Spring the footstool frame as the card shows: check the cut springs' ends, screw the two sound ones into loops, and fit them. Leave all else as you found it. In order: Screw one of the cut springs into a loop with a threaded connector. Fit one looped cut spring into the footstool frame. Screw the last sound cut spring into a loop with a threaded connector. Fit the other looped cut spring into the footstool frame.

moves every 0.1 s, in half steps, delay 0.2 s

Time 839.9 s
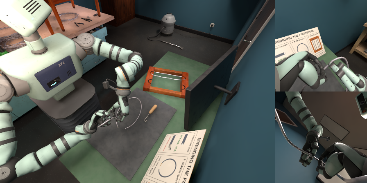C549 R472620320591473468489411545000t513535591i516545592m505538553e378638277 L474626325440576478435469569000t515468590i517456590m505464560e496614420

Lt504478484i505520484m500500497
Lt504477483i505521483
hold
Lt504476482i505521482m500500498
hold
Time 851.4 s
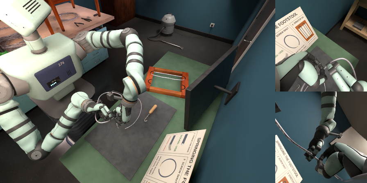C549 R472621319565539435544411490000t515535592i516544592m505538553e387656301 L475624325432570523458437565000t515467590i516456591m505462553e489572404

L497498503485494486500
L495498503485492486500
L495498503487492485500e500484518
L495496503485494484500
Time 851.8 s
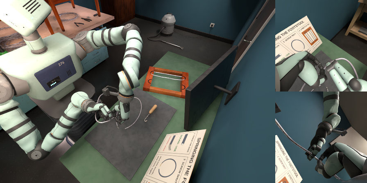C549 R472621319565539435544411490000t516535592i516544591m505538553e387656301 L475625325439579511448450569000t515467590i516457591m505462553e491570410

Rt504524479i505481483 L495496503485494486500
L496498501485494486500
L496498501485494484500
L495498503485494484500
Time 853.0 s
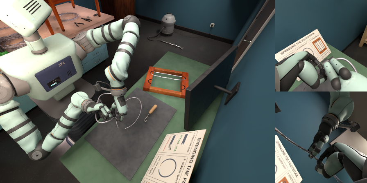C549 R472621319565539435544411490000t516535592i516543591m505537554e387657300 L475625325458590488433478571000t515467590i516457591m505462553e491564419

Rt499506496i500497498m500500503 Lt501494497i501506497
R500498500i500496498m500500503 Lt500501500i500500501
Rt500507496 Lt500502500i500499500
Ri501495497 Lt500503500i500498500
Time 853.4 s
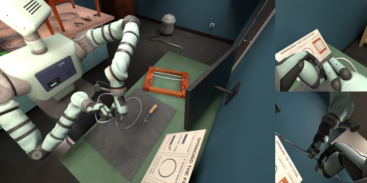C549 R472621319565539435544411490000t515535591i516543591m505537557e387657301 L475625325458590488433478571000t515467590i516456591m505462553e491564419

Rt501508496i501494497 Lt500503500i500498499
Rt501508495i501493496 Lt500506500i499494499m500500501
Rt501509495 Lt500506501i499492499m500501505
Ri499493496m500500499 Li499492499m500500505
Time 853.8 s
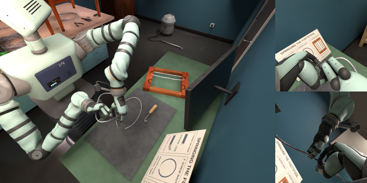C549 R472621319565539435544411490000t515536591i518543591m505537559e387657301 L475625325458590488433478571000t515470590i515452592m505462553e491564419

Rt502510494i499493495 Lm500500505
Ri499492495 L500494502m500500505
Ri502491494m500500498 L505486505
Rt503511494i502490494m500500498 L510476509i500501500
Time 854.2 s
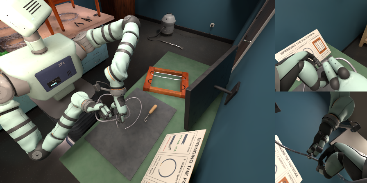C549 R472621319565539435544411490000t513536591i516543592m505537558e387657301 L475625325458590488433478571010t515475591i514443591m505463559e491564419

Rt503511493i501490493m500500498 L512470509i500502500
Rt503512492i502489492 L514470512i500503500m500500501
Rt504513492 L520468521i500503500
Ri502488492 L526466535i501503500
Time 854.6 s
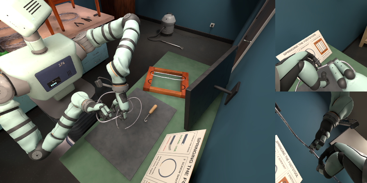C549 R472621319565539435544411490000t513537591i516543592m505537556e387657301 L478620326458590488433478571010t515475591i514443592m505463562e491563421

Rt504514491i502487491 L531464551i500502500
L535462560
Rt504515490i503486490 L535462560
Rt504514491i503487491 L531466557
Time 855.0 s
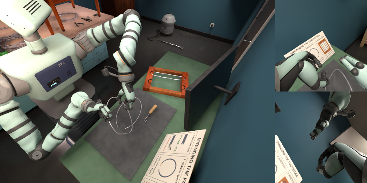C549 R472621319565539435544411490000t513537591i516543592m505537556e387657301 L485613335458590487433479571008t515475591i515446592m505463562e491561430

Rt503510493i502491493m500500498 L519478533
Rt502505496i501495496 L504490509
Rt502501499i501499499m500500498
Rm500501499
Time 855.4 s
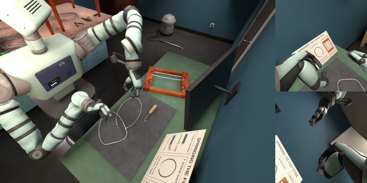C549 R472621320565539435544411490000t513537591i516543592m505537555e387657301 L491607345458590487433479571008t515475591i515446592m505463562e490561441

Rt502501499i501500500m500500501
Ri500499499m500500502 L498498501
R486500480504496499500t500500499i500501500m500500503
R469504443515490497500t500492500i500507500m500500504e443490445
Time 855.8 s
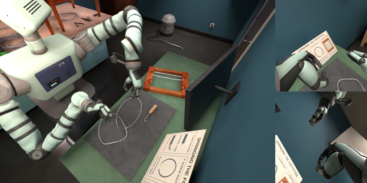C549 R472621319565539435544411490000t514535590i517544592m505537554e387657301 L490607345458590488433478571008t515475591i515446592m505463562e490560441

R456508417521484499500t499484501i499516501m500500505
R449510412521484499500t500482500i498516500m500500505
R447510415521484499500m500500504e388466434
R448514419518486500500t500494499e384450437 Le497494495
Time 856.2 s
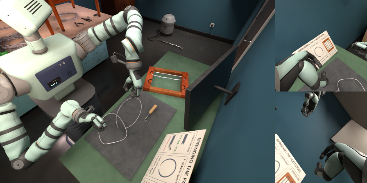C549 R464624304572547448544412482012t514522591i516557592m505537560e369654287 L491607345458590488433478571008t515475591i515446592m505463562e490561442

R447516421516488504500t500499500i499501500e383438447
R445516423515488506500e384428460
R444518427512490509500e392422470
R444520427507492512500e402416480
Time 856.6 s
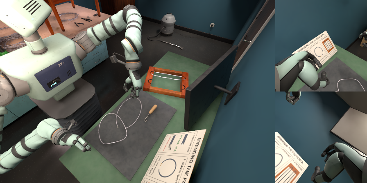C549 R454627288575554461548416476020t514517590i514562592m505537562e350644277 L490607345458590488433478571008t515475591i515446592m505463562e490560441

R444524427505492514500t500501500i500499500e411414493
R445526431505492514500e421416501
R442528432503492513500e434426509
R442530434503494513500
